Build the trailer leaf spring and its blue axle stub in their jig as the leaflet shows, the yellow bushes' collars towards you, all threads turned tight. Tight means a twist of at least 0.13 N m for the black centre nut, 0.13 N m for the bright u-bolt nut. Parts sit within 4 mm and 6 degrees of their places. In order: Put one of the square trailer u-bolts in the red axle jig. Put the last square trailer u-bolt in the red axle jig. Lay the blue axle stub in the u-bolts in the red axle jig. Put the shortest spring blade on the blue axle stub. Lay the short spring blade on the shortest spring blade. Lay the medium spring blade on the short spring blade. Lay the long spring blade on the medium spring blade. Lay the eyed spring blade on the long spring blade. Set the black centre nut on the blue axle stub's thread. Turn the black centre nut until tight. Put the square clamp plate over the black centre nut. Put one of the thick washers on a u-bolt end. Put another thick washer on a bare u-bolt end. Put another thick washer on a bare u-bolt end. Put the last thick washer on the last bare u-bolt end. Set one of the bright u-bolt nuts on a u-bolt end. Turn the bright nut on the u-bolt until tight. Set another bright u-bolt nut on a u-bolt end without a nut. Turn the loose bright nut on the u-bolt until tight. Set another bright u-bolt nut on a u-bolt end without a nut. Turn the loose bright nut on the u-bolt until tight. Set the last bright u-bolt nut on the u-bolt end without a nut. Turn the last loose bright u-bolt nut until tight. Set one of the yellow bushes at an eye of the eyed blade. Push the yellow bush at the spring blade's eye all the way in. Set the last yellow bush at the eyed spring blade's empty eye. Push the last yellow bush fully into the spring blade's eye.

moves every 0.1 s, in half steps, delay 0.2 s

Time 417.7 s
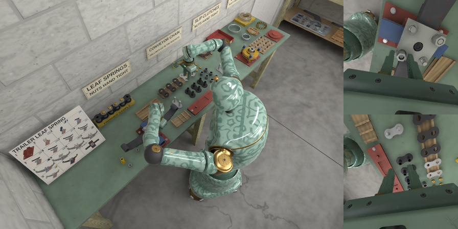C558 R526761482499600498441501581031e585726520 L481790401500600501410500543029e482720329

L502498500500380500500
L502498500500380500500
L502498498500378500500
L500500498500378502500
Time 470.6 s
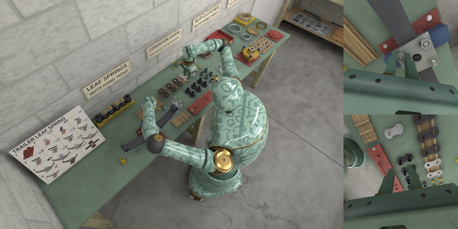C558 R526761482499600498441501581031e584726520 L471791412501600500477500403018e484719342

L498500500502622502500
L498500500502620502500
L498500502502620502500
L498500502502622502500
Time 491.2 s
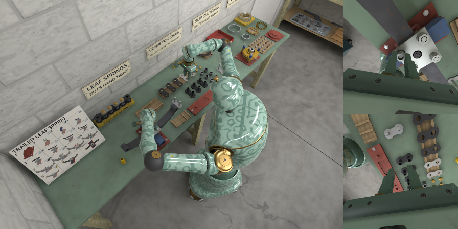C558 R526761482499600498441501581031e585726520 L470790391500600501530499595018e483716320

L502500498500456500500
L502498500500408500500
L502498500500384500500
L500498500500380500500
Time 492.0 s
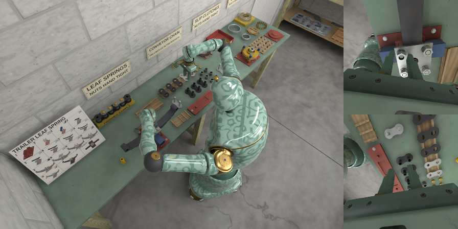C558 R526761482499600498441501581031e585726520 L470790391500600501442500582029e483719320

L502500500500380500500
L500500500500378500500e498506502
L500500500500378500500
L502498500500380500500
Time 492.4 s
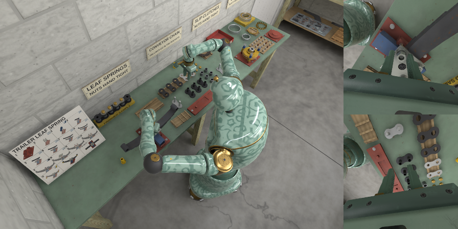C558 R526761482499600498441501581031e585726520 L470790391500600501400500508029e482721319

L502498500500380500500
L500498500498378500500
L500500500498378500500
L502500500500380500500
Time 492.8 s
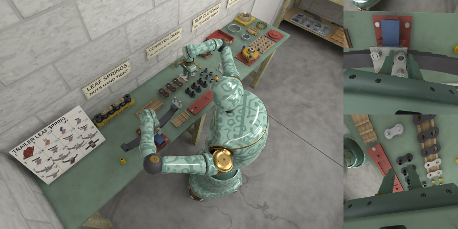C558 R526761482499600498441501581031e585726520 L470790391500600501429501429029e482723319

L502500498500380500500
L502498498500378500500
L500500500500378500500
L500500500500378500500
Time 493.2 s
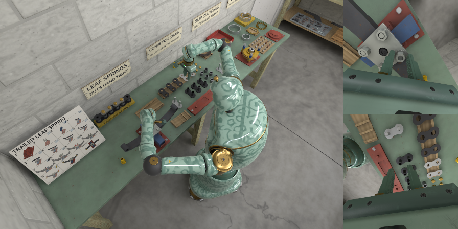C558 R526761482499600498441501581031e585726520 L470790391501600501509501400029e481727318

L500500500500380500500
L502498500498380500500
L502500500498378500500
L502498500500386500500
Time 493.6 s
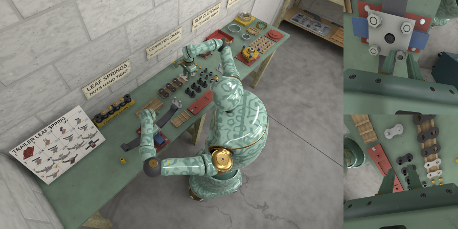C558 R526761482499600498441501581031e585726520 L470790391500600501582500443029e481731317

L502500500500428500500
L500500500500472500500
hold
L502498500
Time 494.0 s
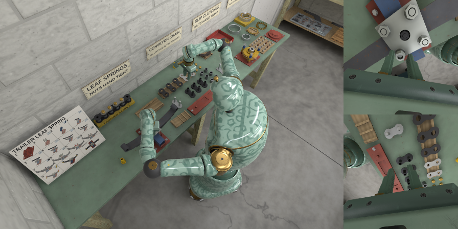C558 R526761482499600498441501581031e585726520 L470790391500600501600500504029e481734318

L502498500500510500471
L502498498500550500500
L500500500500594502500
L504500499500618502500
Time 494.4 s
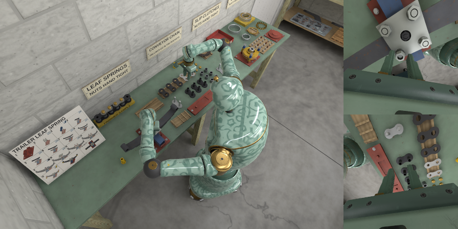C558 R526761482499600498441501581031e585726520 L470790391500600501600500499019e481734317

L504500499500622500500
L504500499500622500500
L504500499500622500500
L504500499500622500500
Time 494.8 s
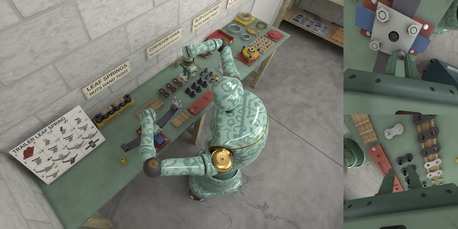C558 R526761482499600498441501581031e585726520 L470790391500600501568501426018e481729318

L504500497500622500500
L504500497500622500500
L504500497498622500500
L504500497498622500500
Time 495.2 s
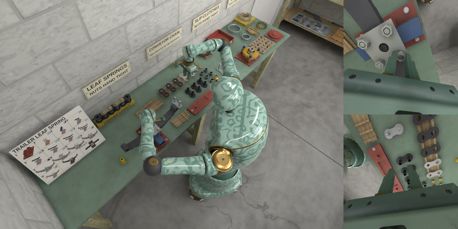C558 R526761482499600498441501581031e585726520 L470790391500600501487501401018e481726318

L504500497500622500500
L504500497500622500500
L504500497500622502500
L504500497500622502500
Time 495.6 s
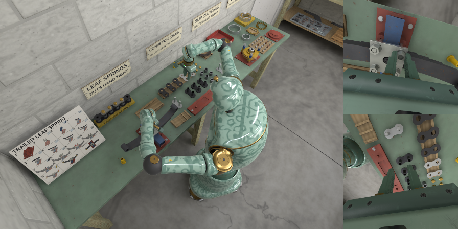C558 R526761482499600498441501581031e585726520 L470790391500600501415501447018e482722319

L504500497498622500500
L502500498498622500500
L502500498500622500500
L502500498500622500500
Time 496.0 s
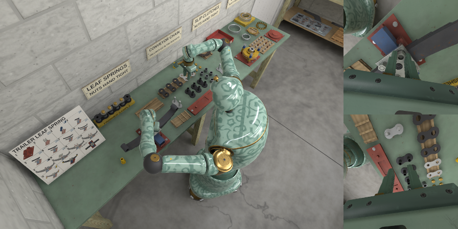C558 R526761482499600498441501581031e585726520 L470790391500600501405500531018e483720319

L502500498498622502500
L502500498500620502500
L502500498500620500500
L502500498500622500500
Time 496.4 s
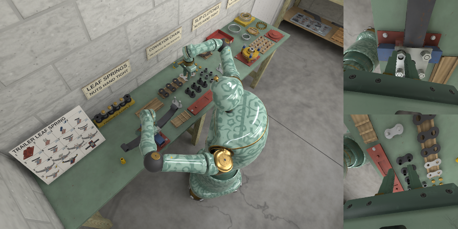C558 R526761482499600498441501581031e585726520 L470790391500600501463499593018e483718320

L502500498500614502500
L502500498500572502500
L502500498500520500511
L502500498500456500500
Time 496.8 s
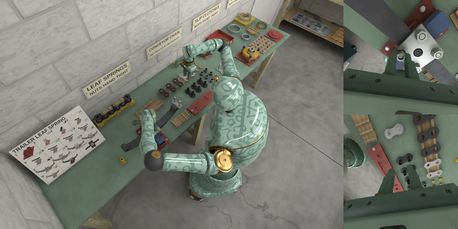C558 R526761482499600498441501581031e585726520 L470790391500600501542499591018e483716320

L500498500500408500500
L500498500500384500500
L500498500500378500500
L502500500500378500500
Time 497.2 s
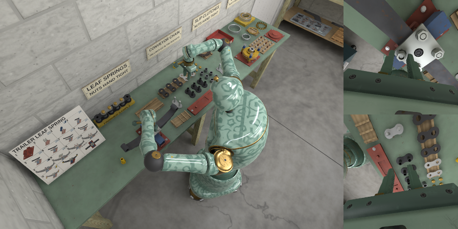C558 R526761482499600498441501581031e585726520 L470790391500600501505499600029e483717320

L500500500500380500500
L500500500500380500500
L500498500500378500500
L502498500500378500500
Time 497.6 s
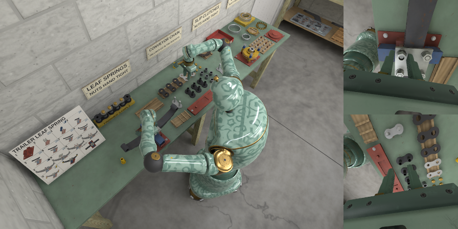C558 R526761482499600498441501581031e585726520 L470791391500600501427499568029e483719320

L502498500502378500500
L502500500500380500500e499506496
L502500500500380500500
L500498500500380500500
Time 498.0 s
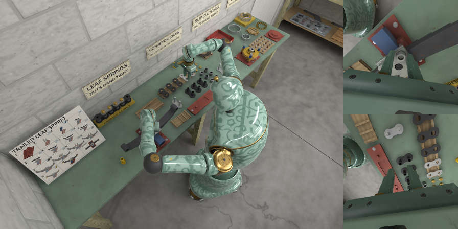C558 R526761482499600498441501581031e585726520 L470790391500600501401500487029e482722319

L500500500500378500500
L500500500500378500500
L502500500500378500500
L502498500500380500500
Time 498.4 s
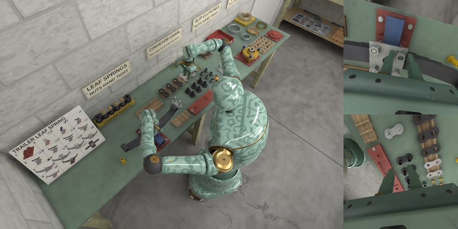C558 R526761482499600498441501581031e585726520 L470790391500600501446501416029e482724318

L502498500500380500500
L502500498500378500500
L500500498500378500500
L500500500500380500500
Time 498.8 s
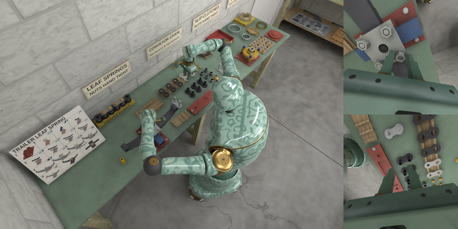C558 R526761482499600498441501581031e585726520 L470790391500600501530501405029e481728318

L502498500500380500500
L502500500500378500500
L500500500500386500500
L500500500500428500500
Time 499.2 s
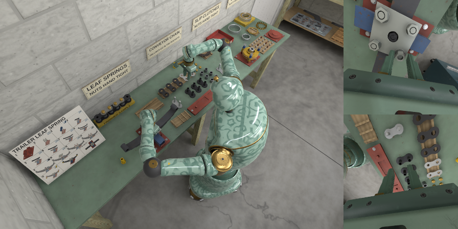C558 R526761482499600498441501581031e585726520 L470790391500600501592501462029e481733317

L502498500500472500500
hold
hold
L500500500500550500471
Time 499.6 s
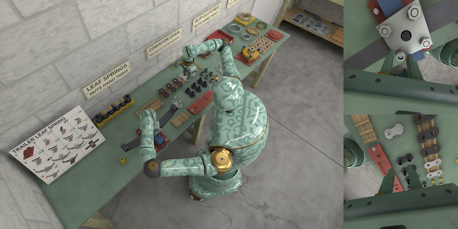C558 R526761482499600498441501581031e585726520 L470790391500600501600500504029e481734317

L500502500502598500500
L500500502502620500500
L502500500500620500500
L502500500500622500500
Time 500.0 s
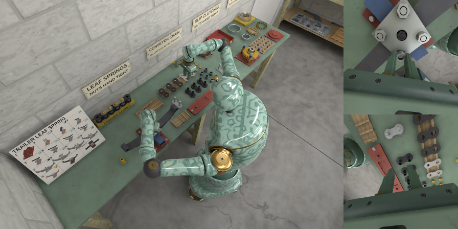C558 R526761482499600498441501581031e585726520 L470790391500600502592501461018e481732317

L502500500500622500500
L502500500500622502500
L502500500500622502500
L502500500500620502500
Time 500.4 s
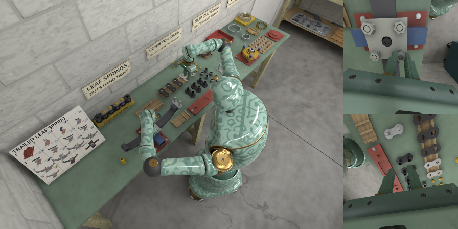C558 R526761482499600498441501581031e585726520 L470790391501600502529501404018e481728318

L502500500500620502500
L502500500500622502500
L502500500500622500500
L502500500500622500500
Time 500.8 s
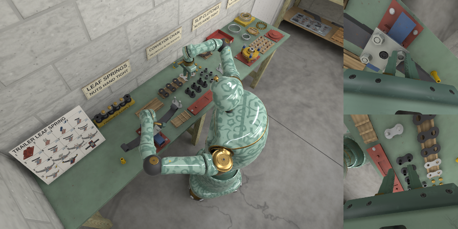C558 R526761482499600498441501581031e585726520 L470791391500600501446501416018e482724319

L502500498500620500500
L502500498500620502500
L502500498500622502500
L502500498500622500500
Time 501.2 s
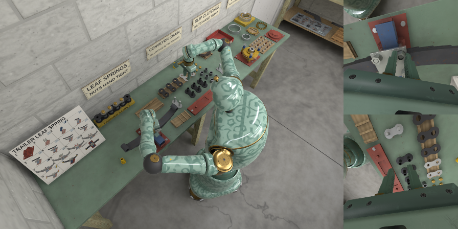C558 R526761482499600498441501581031e585726520 L470791391500600501401501487018e482721319

L502500498500620500500
L502500498500620500500
L502500498500622502500
L500500498500622502500
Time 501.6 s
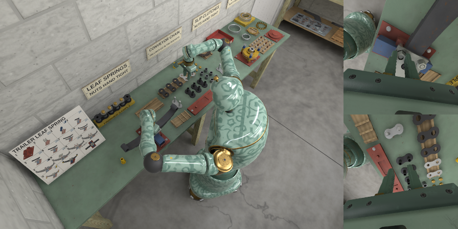C558 R526761482499600498441501581031e585726520 L470791391500600501427499568018e483719320

L500500500500622500500
L500500500500620500500
L500500500500612502500
L500500500500572502500
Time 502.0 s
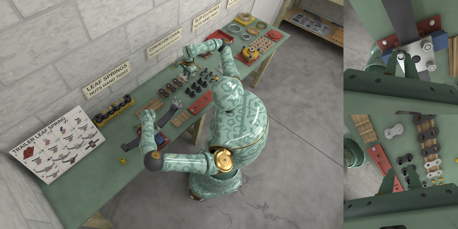C558 R526761482499600498441501581031e585726520 L470791391501600501505499600018e483717321

L500500500500522500511
L500500500500458500500
L500500500500408500500
L502498500500382500500
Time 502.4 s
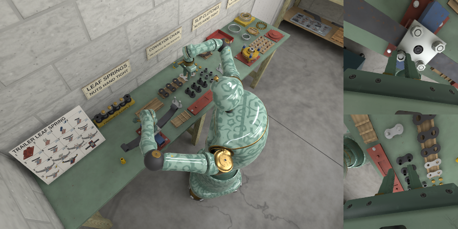C558 R526761482499600498441501581031e585726520 L470791391501600501542499591029e483717321

L502498498500378500500
L502500500500378500500
L500500500500380500500
L500498500500380500500
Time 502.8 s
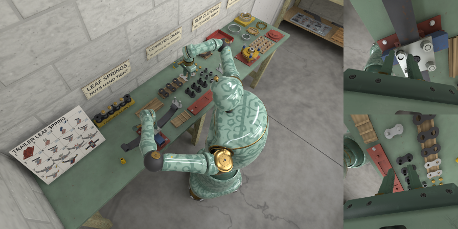C558 R526761482499600498441501581031e585726520 L470791391501600501462499592029e483719320

L500498500500378500500
L502500498500378500500
L502500498500378500500
L500498500500380500500e499506496
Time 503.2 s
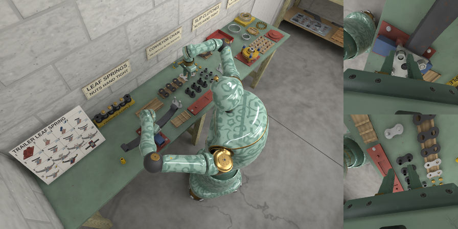C558 R526761482499600498441501581031e585726520 L470791391500600501405500530029e482721319

L502498500500380500500
L502498500500378500500
L502500500500378500500
L500500500500380498500
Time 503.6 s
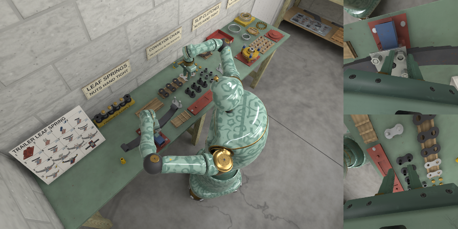C558 R526761482499600498441501581031e585726520 L470791391500600501415501447029e482723318

L500500500500380498500
L500500500500378500500
L502500500500378500500
L502498500500378500500
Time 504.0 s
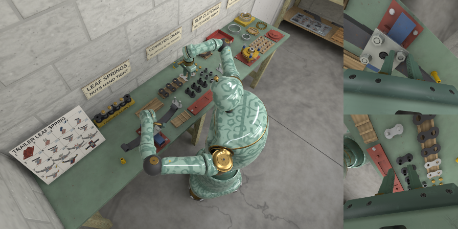C558 R526761482499600498441501581031e585726520 L470791391501600501487502401029e481727318

L502498500500380498500
L500500500500380498500
L500500500500380500500
L502500500498378500500
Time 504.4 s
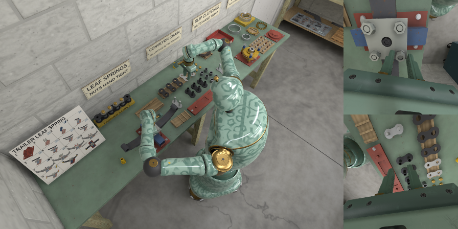C558 R526761482499600498441501581031e585726520 L470791391501600502567501426029e481731317

L502498500500386498500
L500498500500428500500
L500500498500472500500
hold
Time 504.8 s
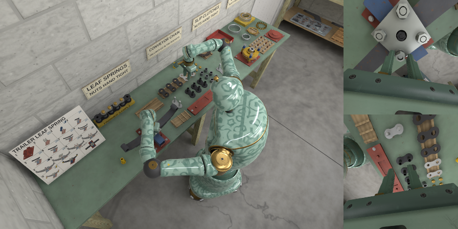C558 R526761482499600498441501581031e585726520 L470791391501600502600499499029e481735317

hold
L502498500500548500471
L502498500500598500500
L502498502500620502500
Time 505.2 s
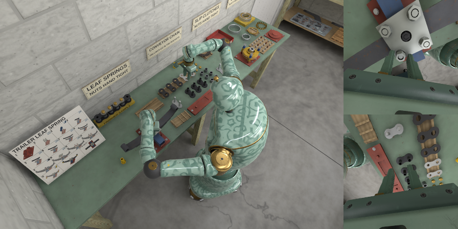C558 R526761482499600498441501581031e585726520 L470791391500600502600500501029e481734317

L502500500500620502500
L502500500500622500500
L502500500498622500500
L504498499500622502500
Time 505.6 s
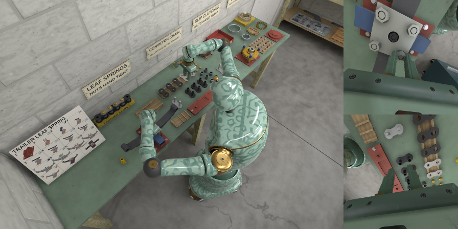C558 R526761482499600498441501581031e585726520 L470791391500600502567501426018e481730318

L504498499500622502500
L504498499500620500500
L504498499500620500500
L504498499500622500500
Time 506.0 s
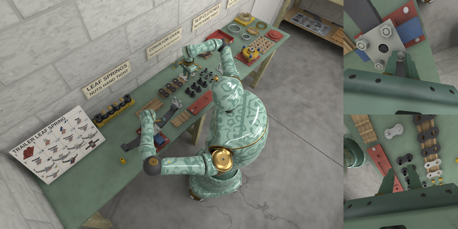C558 R526761482499600498441501581031e585726520 L470791391500600501486501401018e481726318

L502498500500622500500
L502498500500620500500
L502498500500620500500
L502498500500622500500
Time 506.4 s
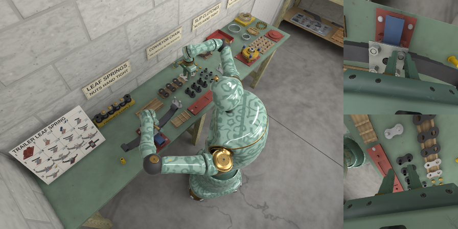C558 R526761482499600498441501581031e585726520 L470791391500600501415501447018e482723319

L502498500500622500500
L502498500500622502500
L502498498500622500500
L502498498500620500500
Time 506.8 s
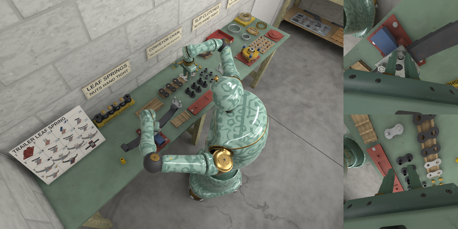C558 R526761482499600498441501581031e585726520 L470791391500600501405500531018e482720320

L502498500500620500500
L502500500500622500500
L502500500500622500500
L502500500500620500500
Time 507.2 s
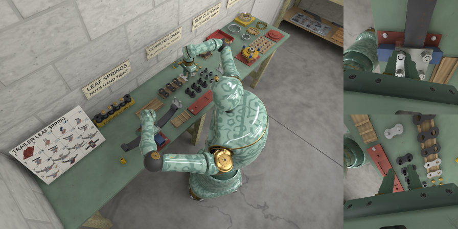C558 R526761482499600498441501581031e585726520 L470791391500600500462500593018e483718321

L502500500500612500500
L502498500500574500500
L502498500500522500511
L502498500500456500500
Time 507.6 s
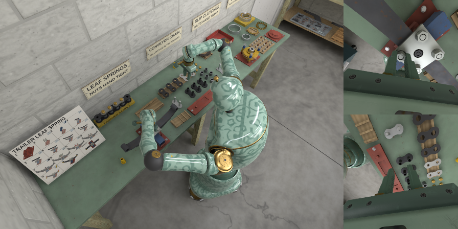C558 R526761482499600498441501581031e585726520 L470791391500600500541500591018e483716321

L500498500500406500500
L500500500500384500500
L500500498500380500500
L502500500500378500500
